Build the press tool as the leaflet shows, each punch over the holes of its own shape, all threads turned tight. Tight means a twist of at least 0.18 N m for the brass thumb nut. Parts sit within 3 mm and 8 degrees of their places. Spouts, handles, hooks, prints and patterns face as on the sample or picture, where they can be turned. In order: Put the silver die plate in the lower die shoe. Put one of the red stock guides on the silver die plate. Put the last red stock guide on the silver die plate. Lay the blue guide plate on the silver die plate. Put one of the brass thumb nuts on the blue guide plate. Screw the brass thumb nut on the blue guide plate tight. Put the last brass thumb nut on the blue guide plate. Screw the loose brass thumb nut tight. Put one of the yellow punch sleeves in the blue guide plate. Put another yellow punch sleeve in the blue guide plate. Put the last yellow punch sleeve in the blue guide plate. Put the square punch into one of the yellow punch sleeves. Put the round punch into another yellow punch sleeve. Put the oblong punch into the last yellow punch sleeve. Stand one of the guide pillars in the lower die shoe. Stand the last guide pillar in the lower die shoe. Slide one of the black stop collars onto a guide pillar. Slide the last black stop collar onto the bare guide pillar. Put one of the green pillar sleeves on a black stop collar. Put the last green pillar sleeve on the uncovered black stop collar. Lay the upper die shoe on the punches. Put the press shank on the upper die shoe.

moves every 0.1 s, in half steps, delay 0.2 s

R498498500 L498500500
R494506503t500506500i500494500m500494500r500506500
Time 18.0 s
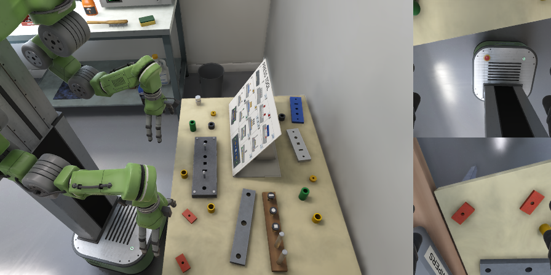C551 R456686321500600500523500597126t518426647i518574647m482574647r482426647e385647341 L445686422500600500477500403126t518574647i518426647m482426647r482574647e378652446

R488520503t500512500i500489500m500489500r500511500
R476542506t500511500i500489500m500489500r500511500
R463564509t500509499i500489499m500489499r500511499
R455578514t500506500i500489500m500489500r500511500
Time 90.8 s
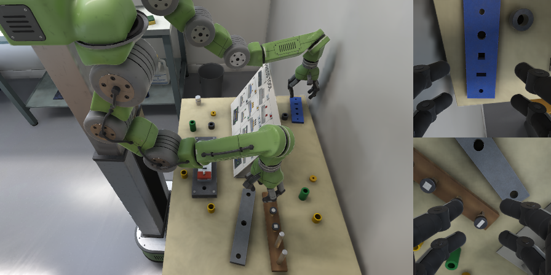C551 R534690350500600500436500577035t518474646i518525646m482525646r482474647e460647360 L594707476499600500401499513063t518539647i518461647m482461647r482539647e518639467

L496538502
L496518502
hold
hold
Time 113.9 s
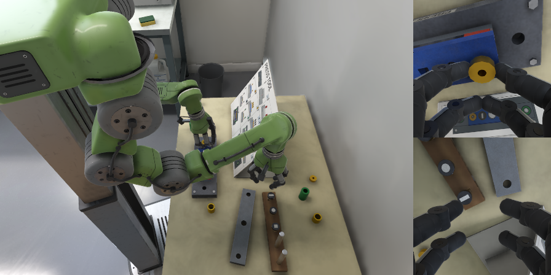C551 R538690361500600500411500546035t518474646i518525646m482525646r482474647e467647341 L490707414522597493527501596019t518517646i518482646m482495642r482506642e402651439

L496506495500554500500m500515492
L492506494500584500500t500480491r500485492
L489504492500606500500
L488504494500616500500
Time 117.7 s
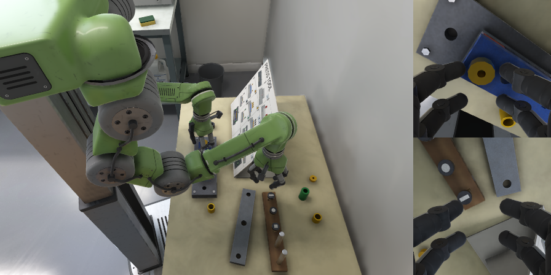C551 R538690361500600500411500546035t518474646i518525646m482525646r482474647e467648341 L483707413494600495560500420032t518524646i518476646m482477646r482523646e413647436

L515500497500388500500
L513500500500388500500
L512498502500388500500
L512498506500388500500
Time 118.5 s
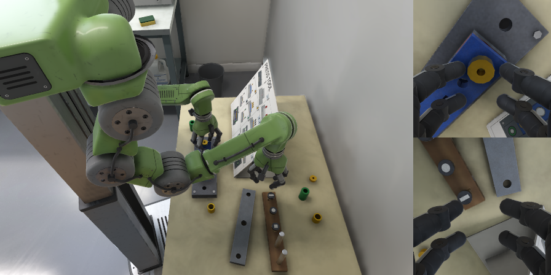C551 R538690361500600500411500546035t518474646i518525646m482525646r482474647e467648341 L489707412505600495572500570032t518524646i518476646m482476646r482524646e413654436

L502500514500388500500
L496500516500388500500
L493500514500390500500
L491500513500388500500e502496501
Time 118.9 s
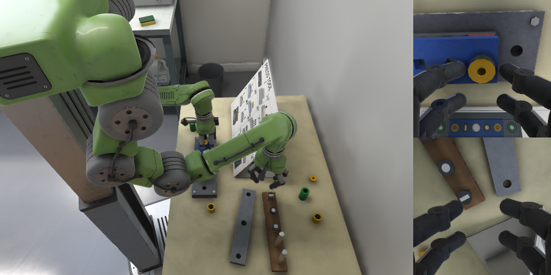C551 R538690361500600500411500546035t518474646i518525646m482525646r482474647e467648341 L491707416507600500496500600032t518524646i518476646m482476646r482524646e413656436

L487498511500388500500
L484500510500388500500
L484500505500390500500
L486498502500402500500
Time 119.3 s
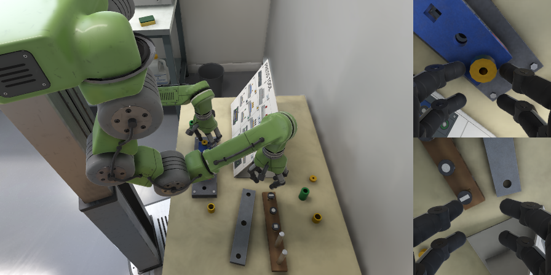C551 R539690361500600500411500546035t518474646i518525646m482525646r482474647e467648341 L489707419504600506416500555032t518524646i518476646m482476646r482524646e413656436

L488500501500420500500
L491500500500454500500
hold
hold
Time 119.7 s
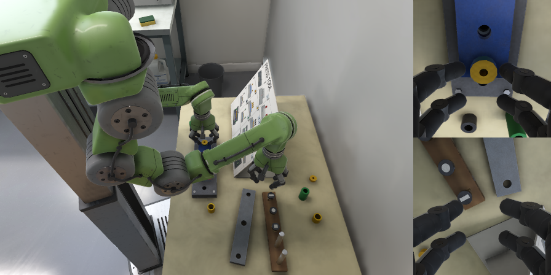C551 R539690361500600500411500546035t518474646i518525646m482525646r482474647e467648341 L486708420500600507400500496032t518524646i518476646m482476646r482524646e413657436

hold
L500500500500508500500t500496500i500504500m500504500r500495500
L502500501500516500500
L502500501500520500500t500496500i500504500m500504500
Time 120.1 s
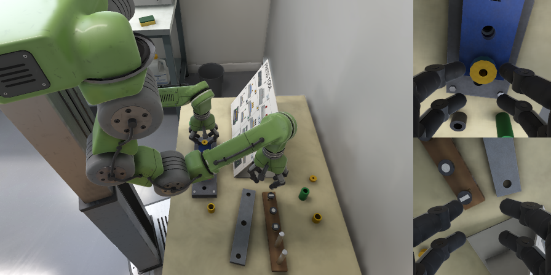C551 R538690361500600500411500546035t518474646i518525646m482525646r482474647e467648341 L486707420500600507401500489032t518524646i518476646m482476646r482524646e413658436

L503498499500526500500t500496500i500504500m500504500r500495500
L505498498500548500500t500501500i500504500m500504500
L508500497500574500500t500499500i500501500m500501500r500499500
L511502497500592500500t500491497i500511496m500510496r500490496
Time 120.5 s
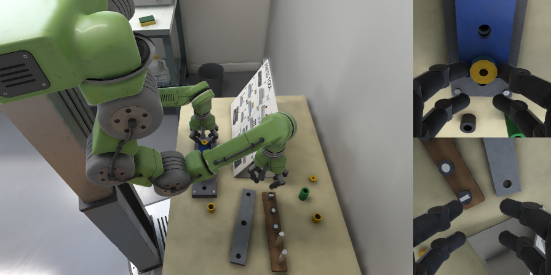C551 R538690361500600500411500546035t518474646i518525646m482525646r482474647e467648341 L487708420500600507400500504024t518520647i518480646m482480646r482519646e413657436

L511502492500604500500t500483493i500521491m500520491r500480491
L510500489500610500500t500479491i500527487m500526487r500474487
L508498489500610500500m500518491r500482490
L506498485500610500500t500480492i500528487m500515493r500485492
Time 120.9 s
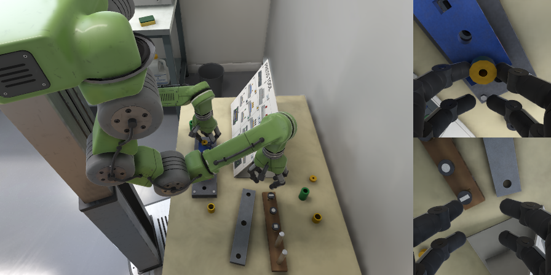C551 R539690361500600500411500546035t518474646i518525646m482525646r482474647e467648341 L489708419504600505423500564020t518518646i518483646m482490643r482509643e413657436

L504498484500610500500r500485493
L499498484498612499500t500481492i500527487r500486493
L497498485498610499500t500482493i500525489m500513494r500487494
L494498486500610500500t500484494i500524490m500511495r500489495
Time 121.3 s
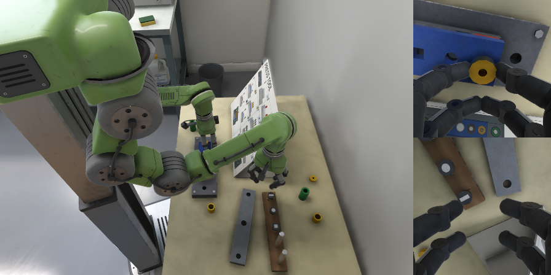C551 R538690361500600500411500546035t518474646i518525646m482525646r482474647e467648341 L491708415506600500506500600018t519517646i518483646m482494642r482505642e413655436

L490498488500610500500t500485494i500522491m500509496r500490496
L488500489500610500500t500487495i500520492m500507497r500492497
L487500491500610500500t500489496i500518493m500505498r500494498
L485498494500612500500t500491496i500516494m500503499r500496498
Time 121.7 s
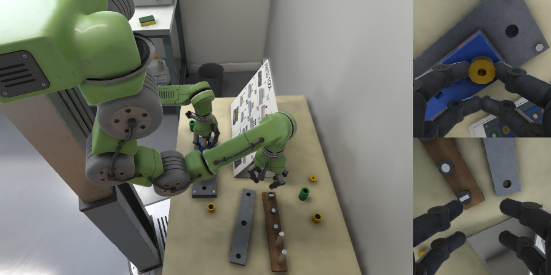C551 R538690361500600500411500546035t518474646i518525646m482525646r482474647e467648341 L489708412504600495571500570019t519517646i518482646m482494642r482505642e413654436

L485500499498612499500t499492497i500514495m500502499r500498499
L485500503498610499500t499493497i501513495m500501499r500499499
L484500505500610500500t499494498i501513496m500501500r500500499
L485500508501610498500t500494498i501513496m500501500
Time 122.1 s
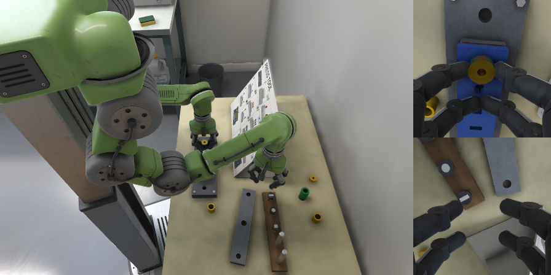C551 R538690361500600500411500546035t518474646i518525646m482525646r482474647e467648341 L486708411499600493600500494019t519517646i518482646m482493643r482506643e413651436

L488500510501612498500t500492497i501515495m500502499r500497499
L491500513500610500500t500491497i501516494m500503499
L493500514500610500500
L497500514500610500500
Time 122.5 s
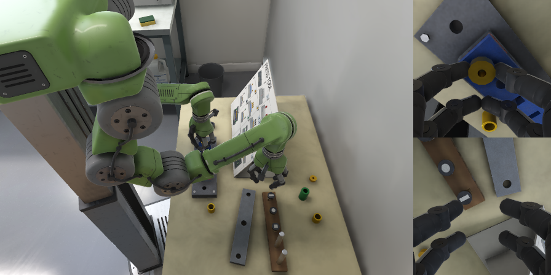C551 R538690361500600500411500546035t518474646i518525646m482525646r482474647e467648341 L483708413494600496555500416020t518517646i518482646m482493643r482506643e412647436

L499500515500612500500t500492497i501514495m500502499r500498499
L503500515500612500500i501513495m500501499r500499499
L506500514500608500500t500493498i501512496r500499500
L508500511500596500500m500501500
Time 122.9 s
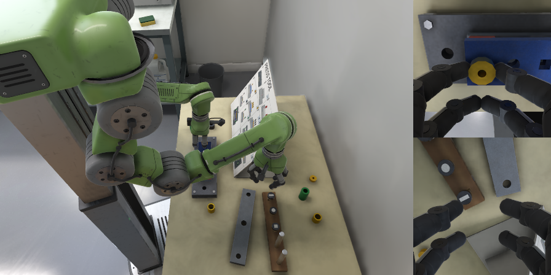C551 R538690361500600500411500546035t518474646i518525646m482525646r482474647e467648341 L482708416493600501485500401019t518517646i518482646m482493643r482506643e412645437

L507500508500580500500t500491497i501514495m500502499r500498499
L504500505500546500500
L502500501501516498500t500492497i501512496m500501499r500499499
Lt500494498i501508498m500497501r500503501
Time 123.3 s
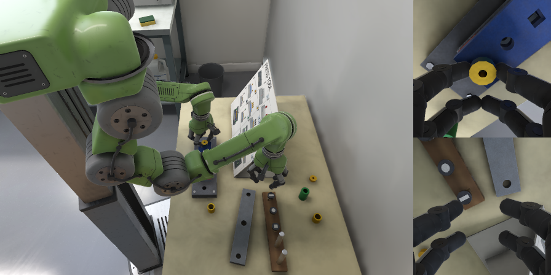C551 R538690361500600500411500546035t518474646i518525646m482525646r482474647e467648341 L483708419495600505421499439020t518518647i518483646m482492643r482506643e413642436

Li501508497m500498501r500502501
Lt500495498i500507497m500500501r500501500
L498498499t500498499i500503499m500501499r500499499
L498496499t500501500i500499500m500501499
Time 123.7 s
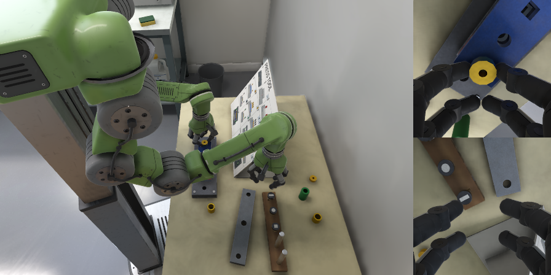C551 R538690361500600500411500546035t518474646i518525646m482525646r482474647e467648341 L484708419496600506419500441020t518518647i518482646m482491644r482508643e412642437

Lt500501500m500499499r500501500
L498498499500496500500t500502500i500499500m500498500r500502500
L497498496500476500500t500502500i500498500m500497501r500503501
L494498495500452500500t500505500i500495500m500492501r500508501
L491500491500422500500t500503500m500490503r500511503
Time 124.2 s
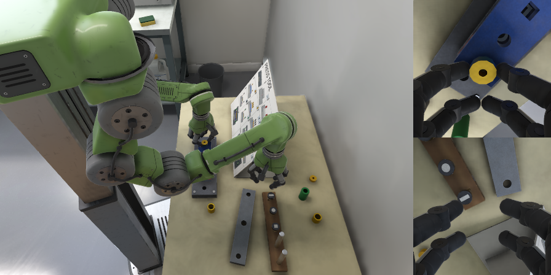C551 R539690361500600500411500546035t518474646i518525646m482525646r482474647e467648341 L484708419496600506420500440024t518520647i518481646m482491643r482508643e412642437

L491500486500396500500i500497500m500490503r500511503
L494500486500386500500m500492502r500509502
L497500485500384500500m500495501
L499500484500384500500r500503501
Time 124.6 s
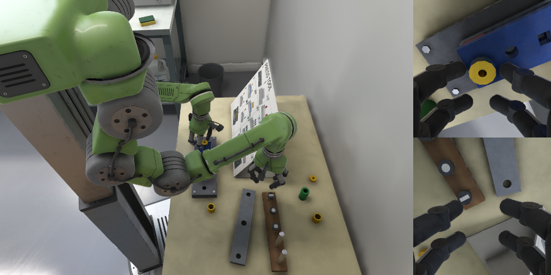C551 R538690361500600500411500546035t518474646i518525646m482525646r482474647e467648341 L482707417494600503464500407032t518524647i518476646m482482645r482518645e413644437

L504500484500384500500
L507500486500384500500
L509500487500384500500r500501500
L512500490500384500500
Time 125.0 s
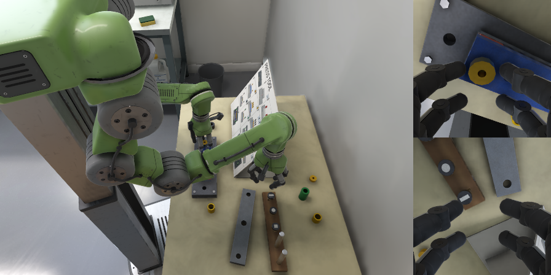C551 R538690361500600500411500546035t518474646i518525646m482525646r482474647e467648341 L483708413494600496558500418032t518524647i518476646m482477646r482523647e413649436

L514500494500384500500
L514500498500384500500
L513498500500384500500
L513498505500384500500
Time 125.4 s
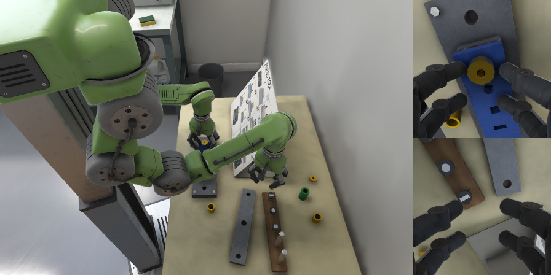C551 R538690361500600500411500546035t518474646i518525646m482525646r482474647e467648341 L486708411499600493600500492032t518524647i518476646m482477646r482524647e413653436

L511500508500386500500
L511500510500384500500
L509500514500384500500
L505498516502384501500
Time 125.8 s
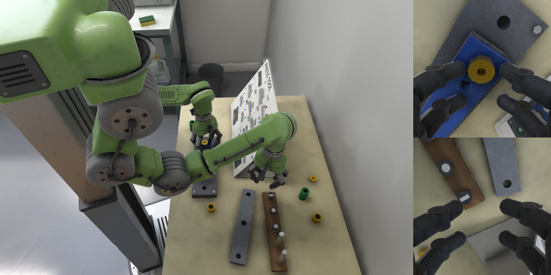C551 R538690361500600500411500546035t518474646i518525646m482525646r482474647e467648341 L489708412505600495571501571032t518524647i518476646m482477646r482524647e413655436

L501498516500384500500
L497500514500384500500
L494500515500384500500
L491500513500384500500
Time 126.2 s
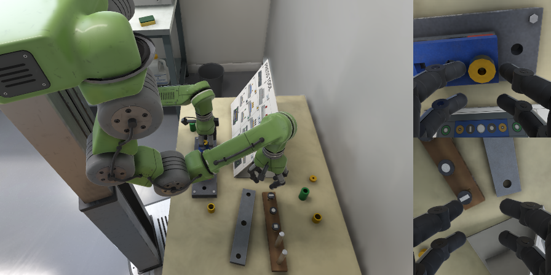C551 R539690361500600500411500546035t518474646i518525646m482525646r482474647e467648341 L491708415507600499501500600032t518524647i518476646m482477646r482524647e413657436

L487500511502384501500
L486500510502384501500
L485498508500388500500
L485498503500400500500
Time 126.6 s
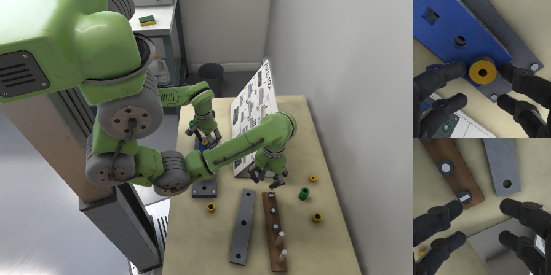C551 R538690361500600500411500546035t518474646i518525646m482525646r482474647e467648341 L489708419504600505424500565032t518524647i518476646m482477646r482524647e413658436

L487500500500416500500
L491500500500452500500
L496500500500484500500
hold
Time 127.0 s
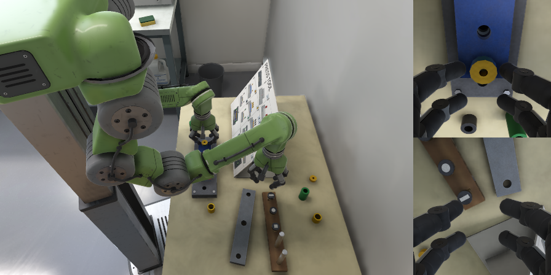C551 R539690361500600500411500546035t518474646i518525646m482525646r482474647e467648341 L486708420499600507400500491032t518524647i518476646m482477646r482524647e414659436

hold
L500498500500508500500t500496499i500503500m500502500r500497500
L500498500500516500500t500494499i500505500m500504500r500495500
L500500500500522500500t500495500
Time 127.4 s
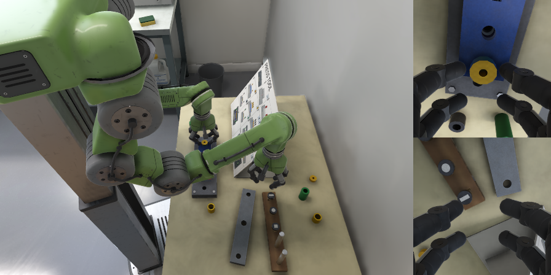C551 R538690361500600500411500546035t518474646i518525646m482525646r482474647e467648341 L486708420499600507401500489032t518524647i518476646m482477646r482524647e414659436

L503500499500528500500t500499500i500505500m500504500r500495500
L505500498501548498500t500502500i500504500m500504500r500496500
L508500497501572498500t500495498i500506498m500505498r500494498
L511500497500592500500t500487495i500516493m500515494r500484493
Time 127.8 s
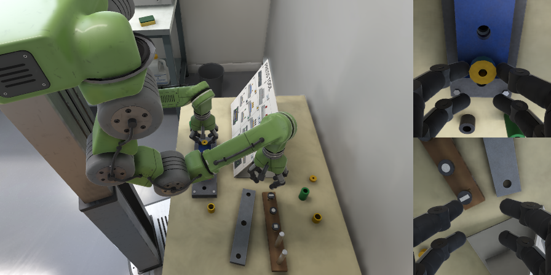C551 R538690361500600500411500546035t518474646i518525646m482525646r482474647e467648341 L487708420500600507400500509023t518520647i518481647m482481646r482519647e414659436

L511500492500604500500t500480492i500526487m500524488r500476488
L510500489500610500500t500480492i500527487m500522490r500478489
L508500489500610500500t500480492i500528487r500485493
L505498487500608500500
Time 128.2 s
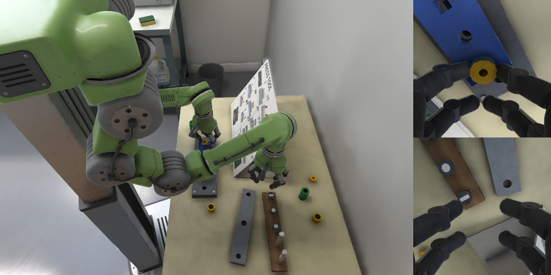C551 R539690361500600500411500546035t518474646i518525646m482525646r482474647e467648341 L489708419504600505423500564019t518518646i518483646m482493641r482506641e413658436

L503498486500610500500
L499500484500610500500t500482492i500527487m500513493r500487493
L497500485500610500500t500483493i500525488m500512494r500488494
L494500486498610499500t500484494i500524490m500511495r500490495
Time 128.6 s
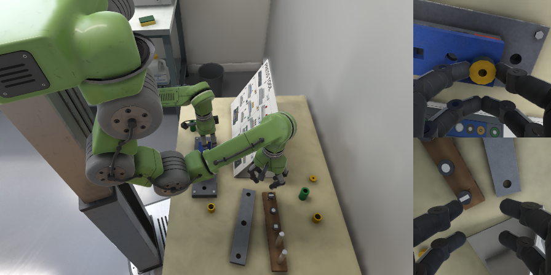C551 R538690361500600500411500546035t518474646i518525646m482525646r482474647e467648341 L491708415507600500506500600018t518517646i518483646m482494642r482505642e413657436

L491500486498610499500t500485494i500523490m500510495
L488500489500610500500m500509496r500491496
L486500493500610500500t500486494i500522491m500508496r500492496
L485500494500612500500t500487495i500521492m500507497r500493497
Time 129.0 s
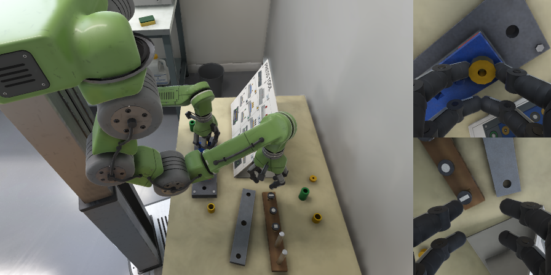C551 R538690361500600500411500546035t518474646i518525646m482525646r482474647e467648341 L489708412505600495571500571018t518517646i518483646m482494642r482505642e413656436

L486500497500612500500i500520492r500494497
L486500502500612500500t500488495i500520492m500506497
L484500505498610499500t500489496i500519493m500506498r500495498
L486500509498610499500m500505498
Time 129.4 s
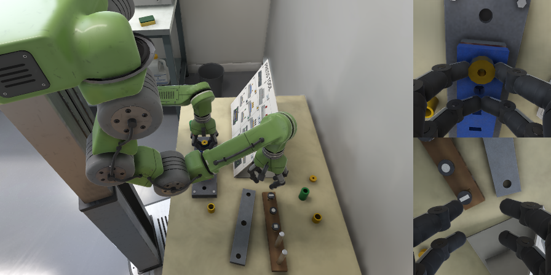C551 R538690361500600500411500546035t518474646i518525646m482525646r482474647e467648341 L486708411498600493599501485019t518517646i518482646m482494642r482505642e413653436

L488500510500610500500i500518493r500496498
L492500511501610498500t500490496m500504498
L494500512500610500500i500517493r500497498
L497500514500612500500t500491497i500516494m500503499r500497499
